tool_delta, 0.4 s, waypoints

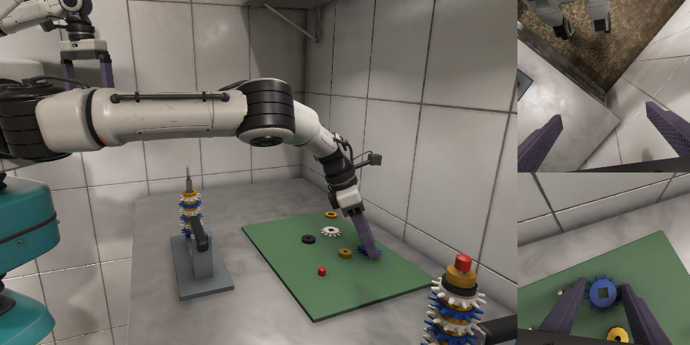R 265 394 696, 42 91 -7, -18 0 -98, 56. L -473 72 937, 0 100 0, -92 0 39, 128. Base. Camera 1272, 0 29 96, 100 1 0

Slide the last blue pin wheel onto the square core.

R506500483500500500496 B500500500
